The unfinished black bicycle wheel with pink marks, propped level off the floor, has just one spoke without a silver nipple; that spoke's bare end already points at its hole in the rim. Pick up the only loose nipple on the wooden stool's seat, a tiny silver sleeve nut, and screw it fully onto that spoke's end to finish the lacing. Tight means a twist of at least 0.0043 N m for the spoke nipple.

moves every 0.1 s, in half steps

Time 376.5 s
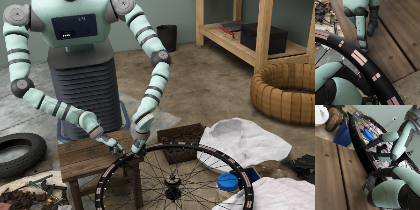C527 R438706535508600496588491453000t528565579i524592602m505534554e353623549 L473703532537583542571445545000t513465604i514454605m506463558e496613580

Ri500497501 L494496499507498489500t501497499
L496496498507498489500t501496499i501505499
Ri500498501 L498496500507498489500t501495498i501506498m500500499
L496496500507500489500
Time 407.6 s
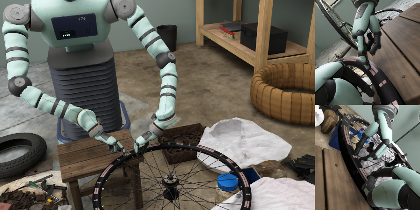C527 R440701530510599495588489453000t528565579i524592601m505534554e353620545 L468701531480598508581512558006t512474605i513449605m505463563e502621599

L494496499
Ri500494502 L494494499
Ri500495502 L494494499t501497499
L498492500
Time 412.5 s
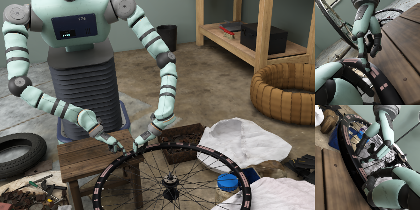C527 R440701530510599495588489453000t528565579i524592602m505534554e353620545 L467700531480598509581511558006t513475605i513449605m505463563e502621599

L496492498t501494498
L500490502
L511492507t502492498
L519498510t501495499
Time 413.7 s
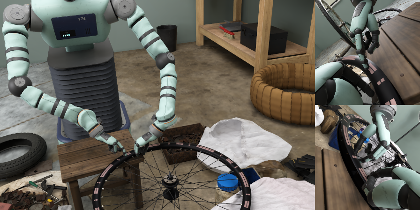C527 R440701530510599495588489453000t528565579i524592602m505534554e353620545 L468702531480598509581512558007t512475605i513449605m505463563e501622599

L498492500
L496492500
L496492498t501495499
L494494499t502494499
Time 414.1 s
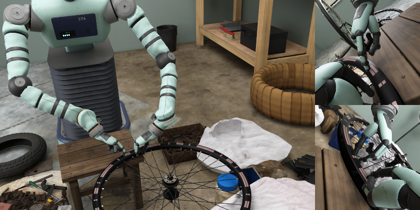C527 R440701530510599495588489453000t528565579i524592602m505534554e353620545 L468701531480598508581512558008t512476605i513449605m505463563e502622599

L492496499
L492496499t502493498
L492494499
Ri499496502 L494494499t502495498
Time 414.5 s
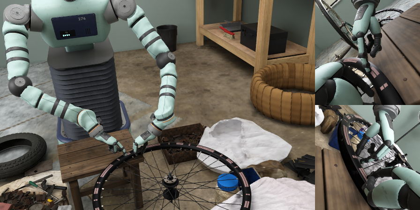C527 R440701530510599495588489453000t528565579i524592602m505534554e353620545 L467701531480598509581511558006t511474605i513449605m505463563e502621599

L496490498
L500490502t503493498
L511492505
L519498510t501499500
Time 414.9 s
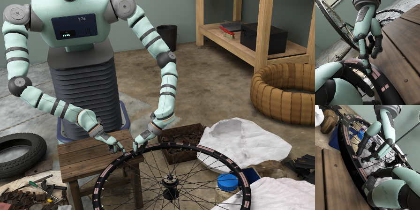C527 R440701530510599495588489453000t528565579i524593602m505534554e353620545 L467700531480598508581512558002t513470603i513449605m505463563e503621600

L517508510t499503501
L511516507
Lt499503501
hold
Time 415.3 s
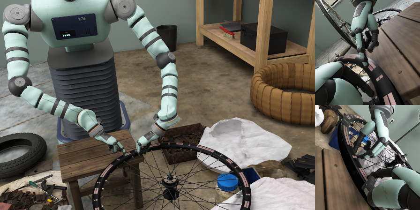C527 R440701530510599495588489453000t528565579i524592602m505534554e353620545 L471702532480598509581512558003t513472604i513449605m505463563e502622600

hold
L498500502498500504500
L496500502497502506500t500497500i500502500
L498498502496502504500t500495500i500504500
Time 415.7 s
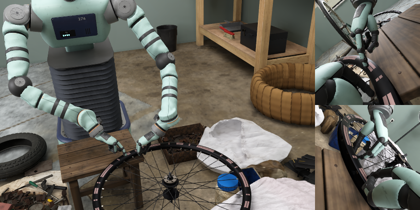C527 R440701530510599495588489453000t528565579i524592602m505534554e353620545 L470702532477597507581515557004t512473604i513449605m505463563e501622600

L498498502
Ri500496501 Lt500495500i500504500
Lt501496500i501504500
Lt501496500i501504500
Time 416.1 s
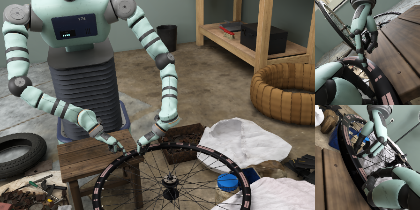C527 R440701530510599495588489453000t528565579i524593602m505534554e353620545 L470703533477597507581516557000t512468605i514454605m505463563e501623600

Lt501499500
Lt501495498i500504498m500500499
Ri500495502 Lt501491496i501508496m500500497
Lt501490496i501508496
Li502508497m500500497
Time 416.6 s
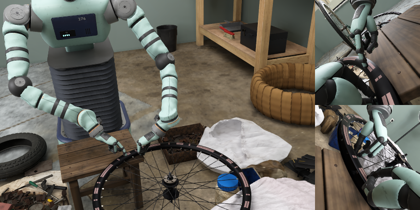C527 R440701530510599495588489453000t528565579i525592602m505534554e353620545 L470703533477597507581516557000t511466604i514456605m505463560e501623600

Lt502491497m500500497
L498496502503500494500i501508497
L498496502507502487500t503491497m500500497
Ri499496502 L496496500506502485500i501509497
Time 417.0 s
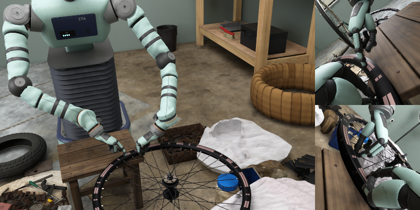C527 R440701530510599495588489453000t528565579i525592602m505534554e353620545 L470703533483598510582509556000t511465604i514456605m505463557e502622600

L496496500504502485500t503491497m500500497
L496498500505502487500t503490497e506486483
Ri498496501 L498498500507502487500i501509496m500500498
Ri498497501 L498498500506502485500
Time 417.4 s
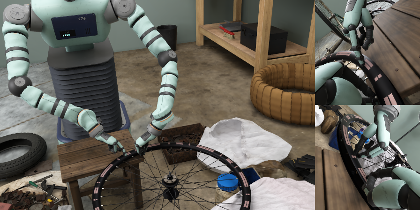C527 R440701530510599495588489453000t528565579i525592602m505534554e353620545 L470703533493599514583498555000t512465604i514456605m505463554e504619597

L496498500506502485500
L496498502506502485500m500499499
L496496502505502487500
L498498502505502487500
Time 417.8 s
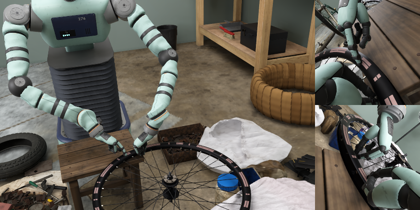C527 R440701530510599495588489453000t528565579i524592602m505534554e353620545 L470703533504598518583487554000t512465604i514456605m505462553e505617594

L498498500505502487500
L498496500503500492500
L498496500
hold
Ri498496501 Lt503492497i501507497
Lt502495498i501504498
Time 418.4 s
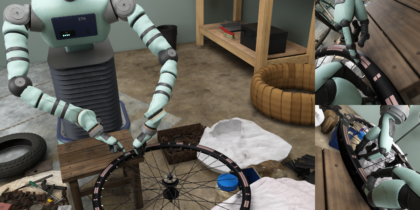C527 R440701530509599495588490453000t528565579i524593602m505534554e353620545 L470703533508598520583482554000t512465604i514455605m505462553e504616592

Lt501498500i500502500
Lt500501500i500500501
Ri498495502 Lt500501500i500499500
Lt500502500i500499499
Ri499495502 Lt500502500i500498499
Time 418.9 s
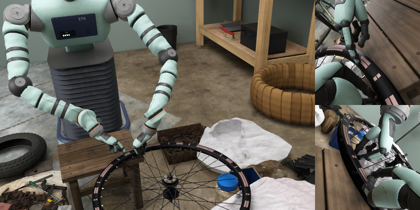C527 R440701530509599495588490453000t528565579i524593602m505534554e353619545 L470703533508598520583482553000t512467604i514454605m505462553e504616592

Lt500505500i499495500m500500501
Lt501505500i499494500m500499503
Li499496500m500501506
Lm500501503
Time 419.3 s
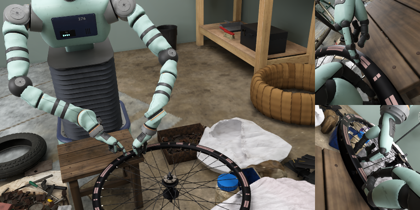C527 R440701530509599495588490453000t528565579i524592602m505534554e353619545 L470703533508598520583482553004t512472604i513449605m505462556e504616592

R496504500 Lm500502504
R496496502 Lm500501503
R494488505 L498496502m500500504
R489490509 Lm500500502
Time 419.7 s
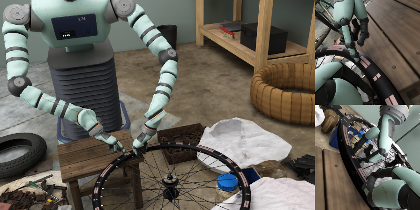C527 R440700530508600496588491453000t528565579i523590603m505534554e352619544 L470703533508598520583482553004t513473604i513448605m505464560e505616593

R485494514 Lm500500502
R491502511i500501500 Lm500500501
R496508504i501501500e508500503
R498510502i501501500e512498501
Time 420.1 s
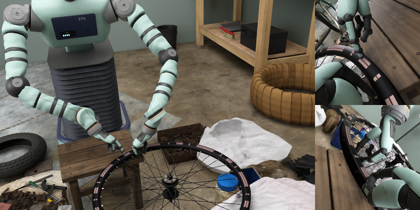C527 R438700532508600496588491453000t528565579i523590603m505534554e351619545 L470703533508598520583482554004t513473604i513448605m505464562e505615593

R498510502i501501500
hold
hold
Ri500499500
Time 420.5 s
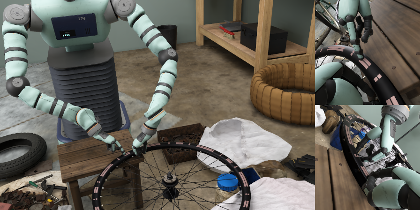C527 R438701532509599495588490453000t528565579i524594601m505534554e351620545 L470703533508598520583482553004t513473604i513448605m505464562e504616593

Ri500499500
hold
Ri500497501
Ri500496501
Ri500496502 L500496504
Ri500496502 L499496508t500497500i500501500
Lt500495500i500504500
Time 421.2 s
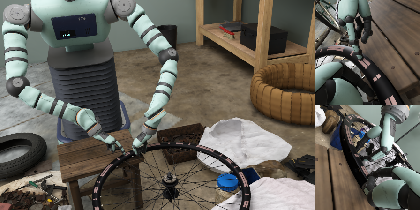C527 R438701532509599495588490453000t528565579i525594601m505534554e351620545 L470703533508598520583482554004t512472604i513448605m505464562e505615593

Ri499495502
Lt501495500i500504500
Ri499494502 Lt501495500i501504500
Lt501495500i501504500
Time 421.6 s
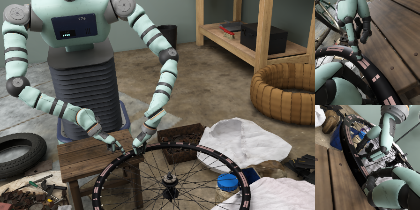C527 R438701532509599495588490453000t528565579i524594601m505534554e351620545 L470703534508598520583482553000t512467605i513453605m505464562e505616593

Lt501500500i501505500
Ri499494502 Lt501496499i500503499
Lt502492497i501506497m500500498
Lt502489496i502509496m500500497
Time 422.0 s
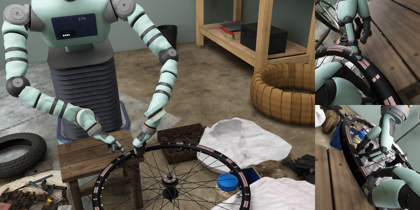C527 R438701532509599495588490453000t528565579i524593601m505534554e351620545 L470703534508598520583482553000t512467605i514454606m505464562e505616593

Ri499493502 Lt501491497i501507497
Lt501495498i500504498m500500497
Lt501495498i500505498m500500497
Ri499493503 Lt502496499i501503499
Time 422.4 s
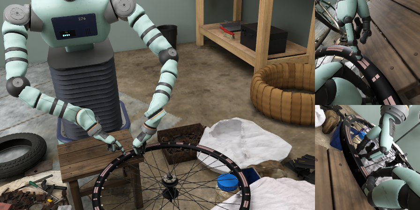C527 R438701532509599495588490453000t528565579i524593601m505534554e351620545 L470703534508598520583482554000t512466604i514454605m505464558e505616593

Lm500499498
Ri499492503
hold
L498496500502502496500
L498498500503502492500
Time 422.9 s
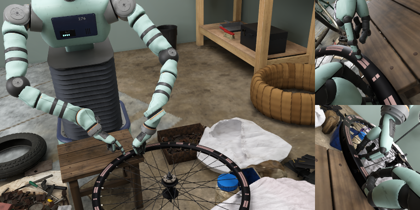C527 R438701532510599495588489453000t528565579i524592602m505534554e351620545 L470703534510597520583481553000t512466605i514454605m505463556e505615593

L498498500505500489500
L498496500505500487500
L496496500507502487500
L496496500507502487500
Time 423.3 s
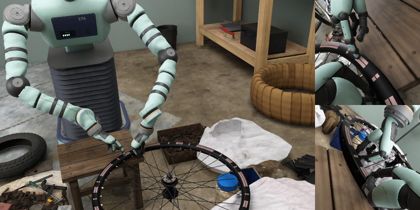C527 R438701532510599495588489453000t528565579i524592602m505534554e351620545 L469703534519595525581470551000t513466605i514453605m505463556e504614590

Ri499494502 L498498500505502487500
L498498500505502487500
L498496500504502485500
L498496500505502487500
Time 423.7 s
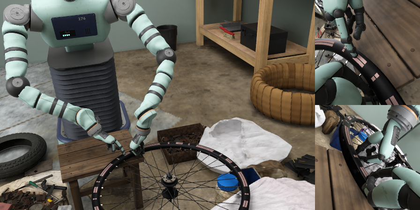C527 R438701532510599495588489453000t528565579i524592602m505534554e350620545 L470703534528592527578461549000t513465604i514453605m505463556e502614587

L496498500505502487500
Ri499495502 L496498500505500487500
L498496500505500489500
Li500505499m500500501
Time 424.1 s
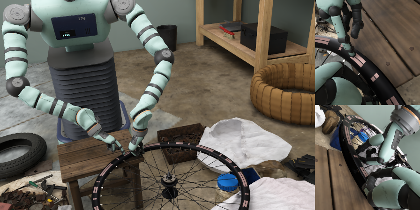C527 R438701532510599495588489453000t528565579i524591602m505534554e350620545 L470703534537588531575452547000t513465604i514453605m505463556e500613584

Li500504499
hold
Ri499496502 Lt500497499
Lt500499499i500502499
R498506500i499496501 Lt501500500i500500501
Ri499497501 Lt500501500i500499500
R500506500 Lt500502500i500498500
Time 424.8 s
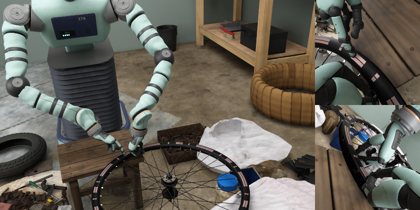C527 R438701532510599495588489453000t528565579i524592602m505534554e350620545 L469703533537588531575453547000t513466604i514454606m505463557e500613583

Ri499496501 Lt500502500i500496500
Lt500503500i499493500
Lt500506500i499491499m500500502
Li499489498m500501503
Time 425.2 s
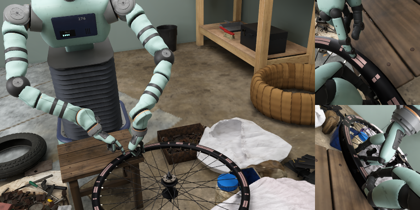C527 R438701532510599495588489453000t528565579i525592602m505534554e351620545 L469702533537588531575453547001t512470604i513452606m505463558e500613583

Ri498496501 Li499488497m500501504
Li499490497
L498498502497500508500
L500496504490498521500i499495501m500500501
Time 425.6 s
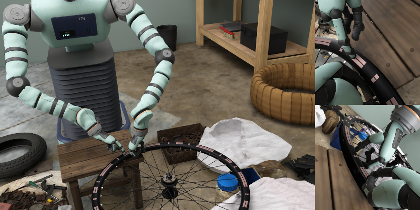C527 R438701532510599496588490453000t528565579i524592601m505534554e351620545 L469703534532590529577457548007t512473604i513443602m505464561e500613584

Ri499496502 L502496504487496530500i499498501m500500501
L504496504488496534500t501500500i499500502
L504496504489496525500i499502502
L502498502493498513500i500506502
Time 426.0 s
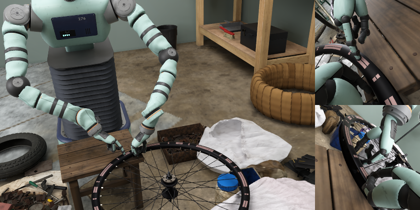C527 R438701532509599495588490453000t528565579i524592602m505534554e351620545 L469702534513597522582478553007t512473604i512442605m506464562e505615592

L500498502i501506501
Li501505500
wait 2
Lt502501501
Ri499497502 L498496502t501499500i500502500
Lt501496500i500504500
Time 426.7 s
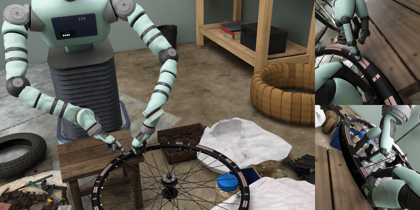C527 R438701532510599495588489453000t528565579i524592602m505534554e351620545 L469702534512597521582478553004t512473605i513448605m506464562e505615592

L498498502t500495500i500504500
Ri499498501 Li500505500
Ri499497501 Lt501495500i501505500
Lt501495500i501505500
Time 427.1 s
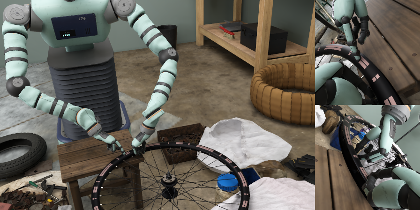C527 R438701532510599495588489453000t528565579i524592603m505534554e351620545 L469703534512597521582478553000t512468605i514453606m506464562e505615592

Lt501495500i500501500
Ri499498501 L498496500502500496500t501496498i501505498
L498496502503500492500t501493496i501509496m500500498
L498498502503502492500t502492496i502510496m500500497
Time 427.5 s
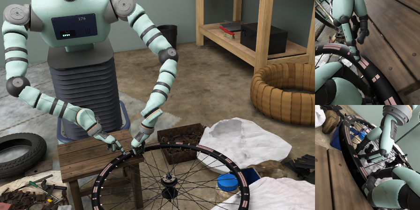C527 R438701532509599495588490453000t528565579i524593602m505534554e351620545 L469703534516596523581475552000t512466604i514454605m506464561e505615592

Ri499497501 L498498500505502489500t501494498i501507498
L498498500505500489500t501496499i501506498m500500497
L498496500503500490500m500500497
Ri499497500 L496496502503502490500
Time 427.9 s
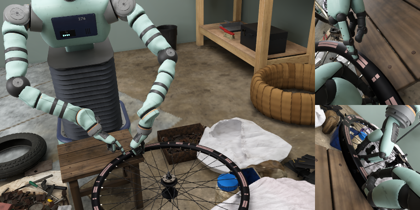C527 R438701532509599495588490453000t528565579i524593602m505534554e351620545 L469703534523594525579467551000t512466604i514454605m506464557e504614589

L496496502505502491500m500500497
Ri499496500 Lt502495498
Ri499495501 Lm500499498
Ri499496501 L500498502
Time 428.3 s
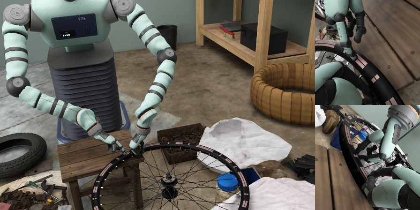C527 R438701532509599496588490453000t528565579i524593601m505534554e351620545 L469703534526593527579464549000t512466604i514454605m506463555e503614588

Ri499498501 Lt501495499
Ri499498501 Lt501497499i501505498
Lt500499500i500501500
Ri499497502 Lt500501500i500499500
Lt500501500i500498500
Ri499496502 Lt500502500i500498500
Ri499494503 Lt500503500i500498500
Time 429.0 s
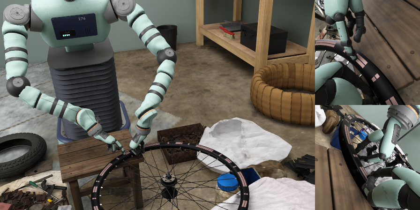C527 R438701532509599496588490453000t528565579i524593601m505534554e351620545 L469703534526593527579464550000t512468604i514452606m506463555e503614588

Lt500503500i499497500
Ri499494503 Lt500503500i499497500m500500502
Ri499494502 Lt500503500m500501503
Ri499495502 Li500498500m500501503
